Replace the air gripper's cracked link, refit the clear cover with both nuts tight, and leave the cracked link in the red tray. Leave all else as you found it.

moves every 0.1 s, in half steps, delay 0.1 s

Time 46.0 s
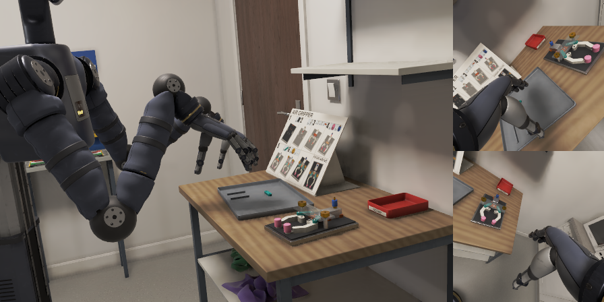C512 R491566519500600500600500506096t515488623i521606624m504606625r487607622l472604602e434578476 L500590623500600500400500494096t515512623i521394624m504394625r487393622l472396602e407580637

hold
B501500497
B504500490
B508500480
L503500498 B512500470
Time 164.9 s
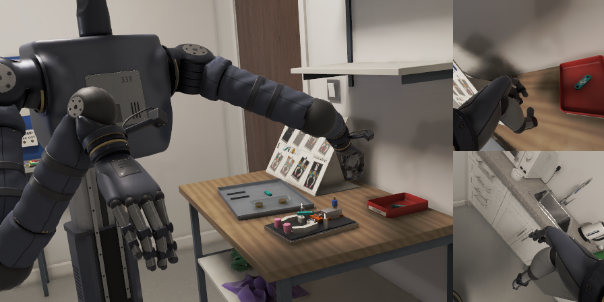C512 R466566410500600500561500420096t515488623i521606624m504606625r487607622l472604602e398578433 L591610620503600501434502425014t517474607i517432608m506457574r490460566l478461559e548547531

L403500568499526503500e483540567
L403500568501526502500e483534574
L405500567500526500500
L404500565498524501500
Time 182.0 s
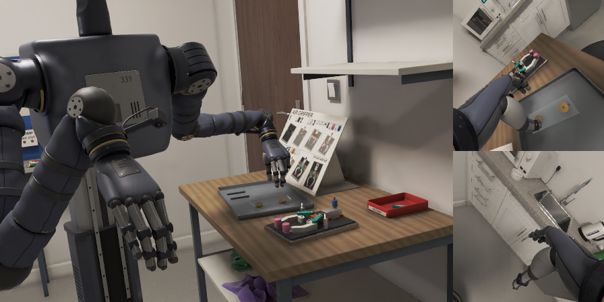C512 R466566410500600500561500420096t515488623i521606624m504606625r487607622l472604602e398578433 L531608628501600499474501597072t515497624i524410625m506409625r490460566l479461559e463552612

L511532512
L501522502
L500508500
hold
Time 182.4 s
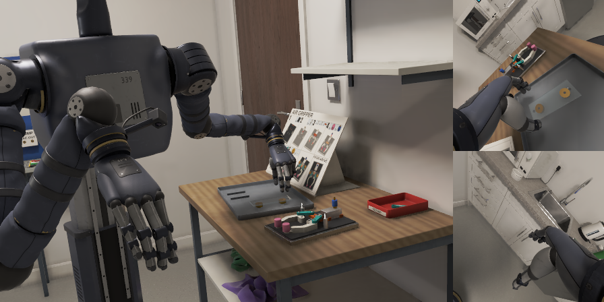C512 R465566410500600500561500420096t515488623i521606624m504606625r487607622l472604602e398578433 L534614632501600500478500597072t515497624i524410625m506409625r490460566l479461559e471552613

hold
hold
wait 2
L498516501t500499500i500501500m500501500
L497534502499498503500
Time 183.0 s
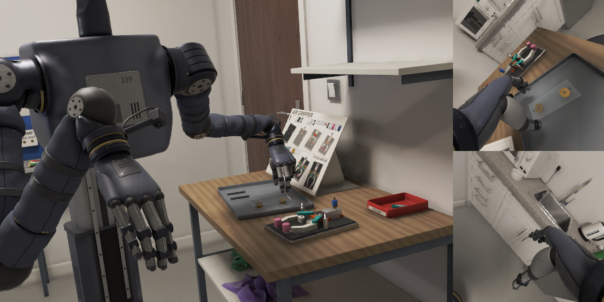C512 R465566410500600500561500420096t515488623i521606624m504606625r487607622l472604602e398578433 L535614632501600500478500597072t515497624i524410625m506409625r490460566l479461559e471552613

L497542502
L498540501500498500500t500495500i500506500m500504500
L499532498t500494500m500505500
L499520498t499494500i500506500m500505500
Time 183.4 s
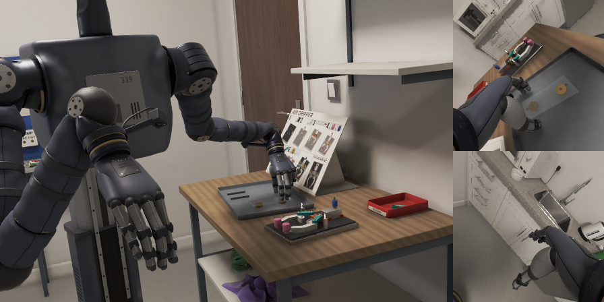C512 R466566410500600500561500420096t515488623i521606624m504606625r487607622l472604602e398578433 L534623632500600499476500597066t516494624i524414625m506412625r490460566l479461559e474555611

L500510500t499495500i500506500m500505500
Lt500495500i500506500m500505500
Lt500496500i500505500m500505500
Lt500496500i500505500m500505500
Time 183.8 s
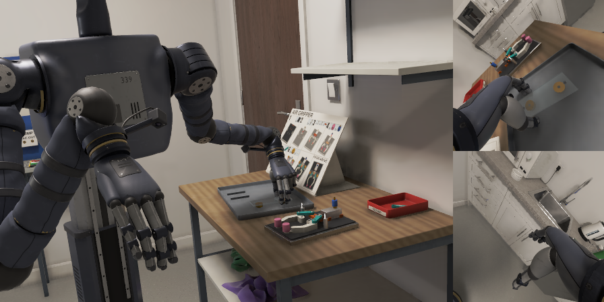C512 R465566410500600500561500420096t515488623i521606624m504606625r487607622l472604602e398578433 L534625632500600500476500597052t515487624i524421625m506419625r490460566l479461559e474556611

Lt500501500i500500501m500505500
Li500499500m500505500
Lt500497500i500502500m500501500
Lt501487499i499506499m500503499r500500498l500500499
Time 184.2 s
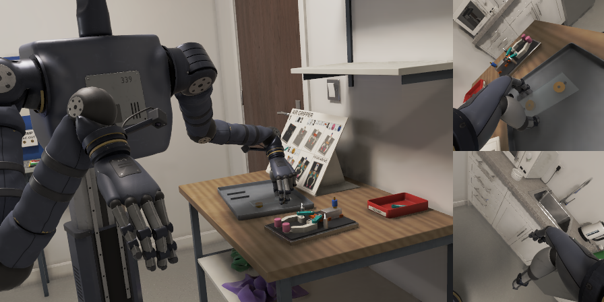C512 R465566410500600500561500420096t515488623i521606624m504606625r487607622l472604602e398578433 L534625632500600500476500597051t515488624i524421625m506424625r490460566l479461559e474556611

Lt501479497i499509499m500506498r500500497l501500497
Lt501478497i499510499m500509498
L500498500i499511498m500511497r500500497l501499497
L500488500i499512498r500500497
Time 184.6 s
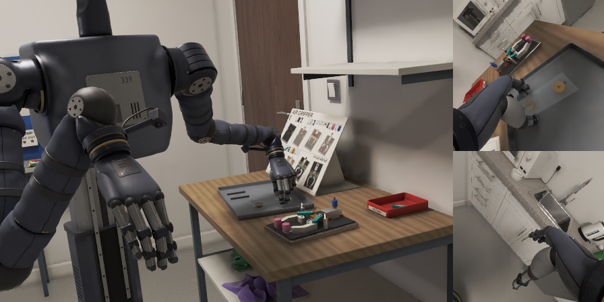C512 R465566410500600500561500420096t515488623i521606624m504606625r487607622l472604602e398578433 L534625632500600500476500597047t515485624i524423625m506423625r490460563l479461557e474556611

L500476500l500500498
L500468500t501479496r500500497l500500498
L500464500
L499466498m500510498r500499497l500499498
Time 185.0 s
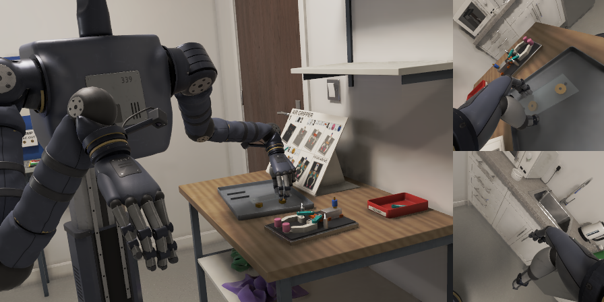C512 R465566410500600500561500420096t515488623i521606624m504606625r487607622l472604602e398578433 L534620632500600500476500597047t515485624i524423625m506423625r490460560l479460554e472554612

L499472498
L500484500
Lr499499499l500499498
L500500500
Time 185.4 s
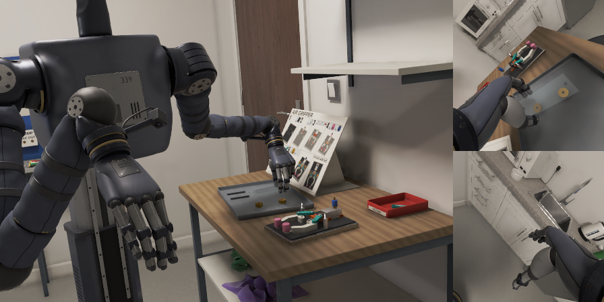C512 R465566410500600500561500420096t515488623i521606624m504606625r487607622l472604602e398578433 L534615632500600500476500597047t515485624i524423625m506423625r490459557l479459552e470553612

hold
L500496500t502479496r500499499
L500480500
L501464494500494500500
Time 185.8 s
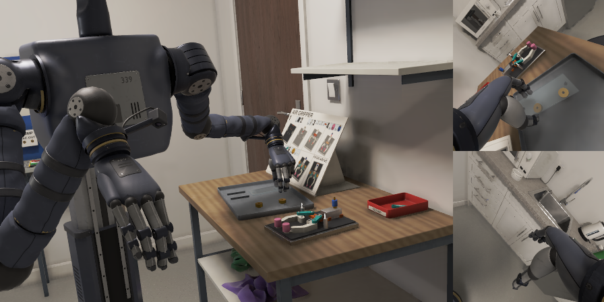C512 R465566410500600500561500420096t515488623i521606624m504606625r487607622l472604602e398578433 L534614632500600500476500597047t515485624i524423625m506423625r490458556l478458551e470553612

L506462474500474500500
L515472451498450501500
L523486427498426501500
L528494409498410501500
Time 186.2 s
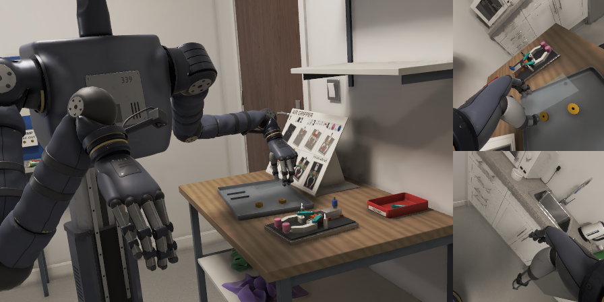C512 R465566410500600500561500420096t515488623i521606624m504606625r487607622l472604602e398578433 L536607625499600500452500587047t515485624i524423625m506423625r490458556l478458551e463554610

L529498401498402501500
L529500401497400502500e442560411
L528500406497406499500e462564405
L528500413497412499500e481560404
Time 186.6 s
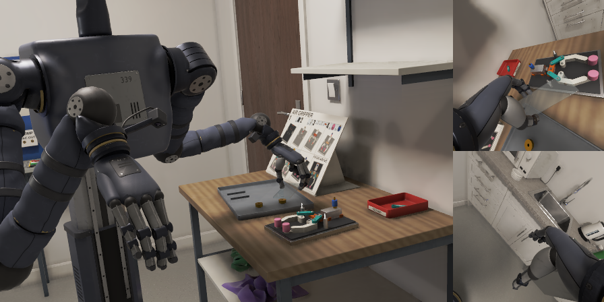C512 R465566410500600500561500420096t515488623i521606624m504606625r487607622l472604602e398578433 L542607604498600498406499534047t515485624i524423625m506423625r490458556l478458551e448566595

L526500417497414499500e492546421
L526500417497414499500e502536436
L522508432498430497500e509528456
L513522462501458497500e504514478
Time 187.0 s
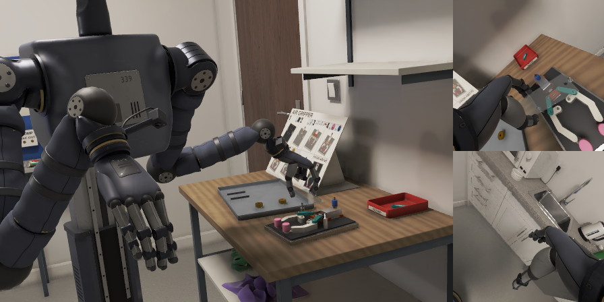C512 R465566409500600500560500420096t515488623i521606624m504606625r487607622l472604602e398578433 L548608585502600495406500467047t515485624i524423625m506423625r490458556l478458551e446578575

L504524485500480500500e501504494
L502514496
hold
hold
